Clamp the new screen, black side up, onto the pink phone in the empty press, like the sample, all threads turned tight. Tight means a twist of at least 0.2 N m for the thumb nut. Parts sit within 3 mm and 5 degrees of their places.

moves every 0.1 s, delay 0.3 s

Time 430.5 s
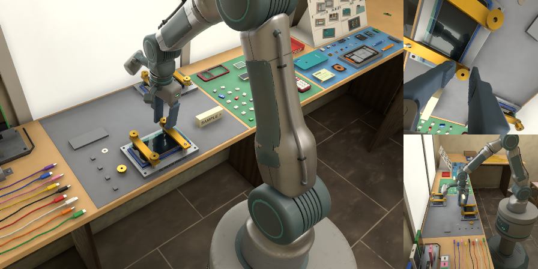C543 R483678451496600503415495553032e530552390

R504499492499442500500
R505499493500442500500
R506499494500441500500
R507499494500441500500
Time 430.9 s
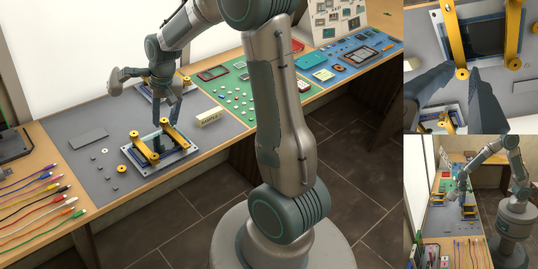C543 R482677447495600498406494467032e530552390

R508499496500441500500
R509498498500441500500
R508498500500441499500
R508499502500442499500
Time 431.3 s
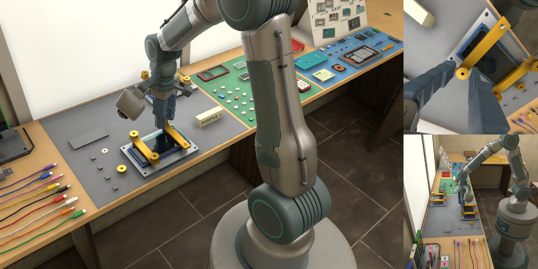C543 R485678445498600494466494406032e530552390

R507499504500442500500
R506499505500441500500
R504499506500441499500
R503499506501443499500
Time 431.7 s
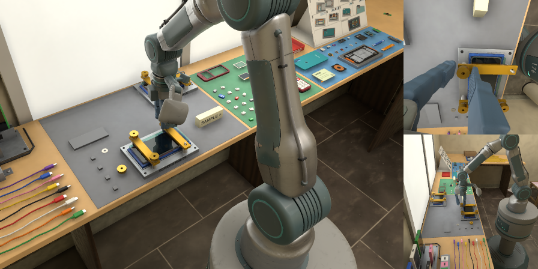C543 R488678446503600495551494414032e530552390

R500499505501449500500
R499498504500458500483
R499498502500476500500
R499499500501492500500
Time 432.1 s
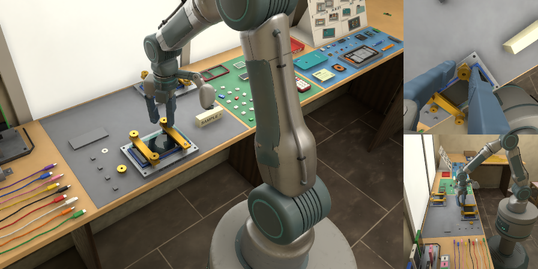C543 R490678449507600499599493484032e530552391

hold
hold
hold
hold
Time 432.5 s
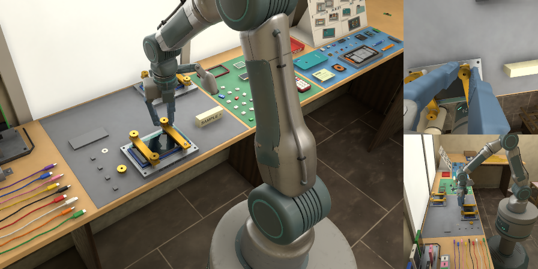C543 R489678450507600501597494524025e529552391

hold
R501499497500516500500
R501499495500534500500
R500499493500546500500
R499498493500551500500
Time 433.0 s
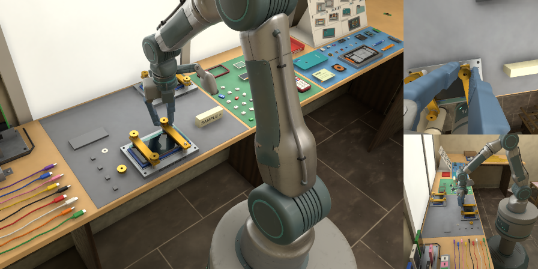C543 R489678450507600501597493522024e529552391

R498498493500554501500
R497498493500555501500
R496498494499556500500
R495498494499556500500
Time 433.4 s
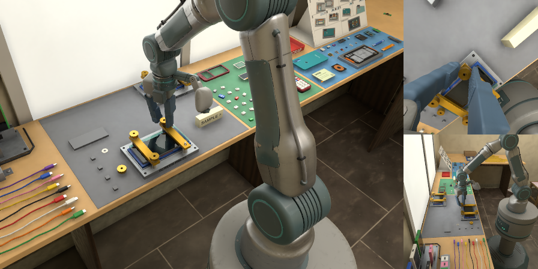C543 R489678448507600498592493462024e529552391

R494498496500555501500
R494498497500555501500
R494498498500555501500
R494498499500555500500
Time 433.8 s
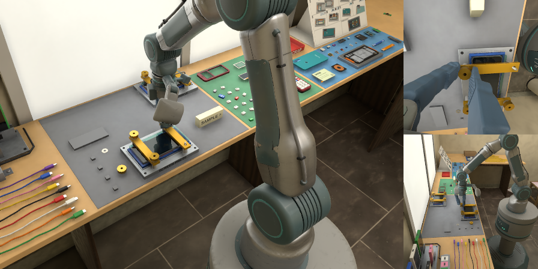C543 R487678446503600494534493406024e529552391

R494498500500555500500
R494498502500555501500
R495498503501556501500
R495498504501556500500
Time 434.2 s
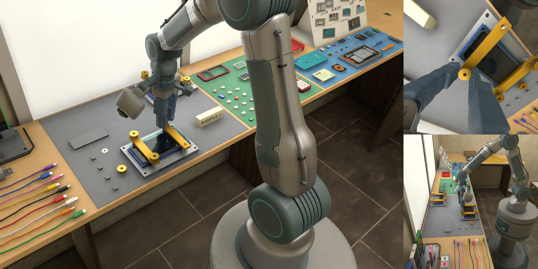C543 R485678446498600495453494412023e530552391

R497498504500556500500
R498498505501555501500
R499498505501550501500
R500499504501541501500
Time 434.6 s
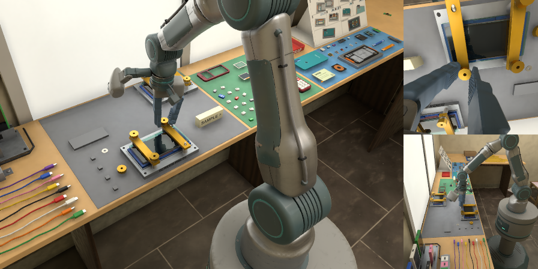C543 R483678448496600499401495485023e530552390

R500499502501524500500
hold
hold
hold
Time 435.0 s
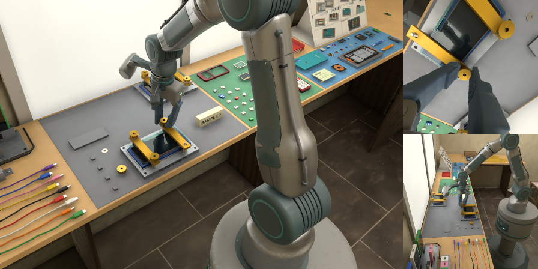C543 R483678450495600502413495549023e530552390

R499499500500500500500
hold
hold
R500499502501512500500
R501499503501525500500
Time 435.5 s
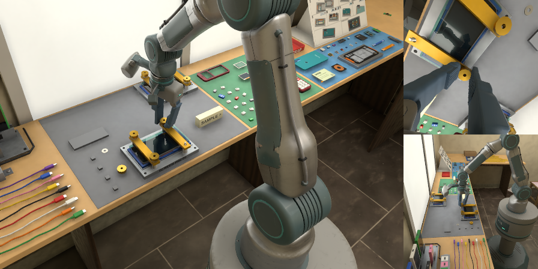C543 R483678450496600503415495552023e530552390

R502499503501536501500
R503499503501541500500
R504499502500539500500
R503499501500532500500
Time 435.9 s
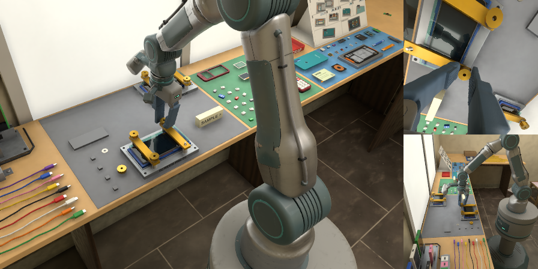C543 R484678451497600504425495566024e530552390

R502499500501518500500
R501499500501506500500
hold
hold
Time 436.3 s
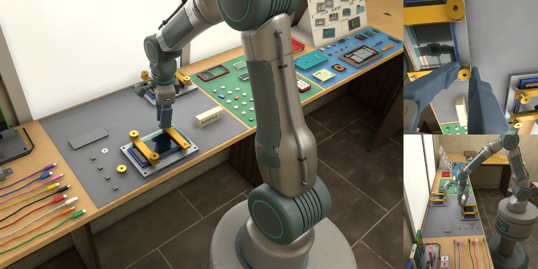C543 R485678452499600505474494596023e530552390

hold
R502499500500512500500
R503499500500526500500
R505499500500536500500
R505499499500541499500
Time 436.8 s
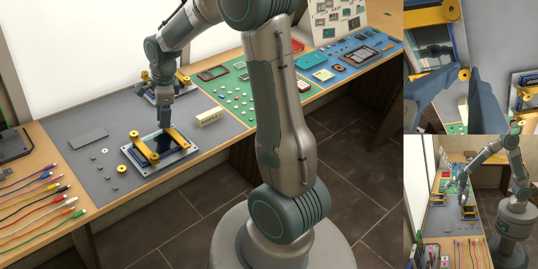C543 R485678452499600506476494597023e530552390

R505499498500539499500
R504499497500532500500
R503499498500518500500
R501499499500506500500
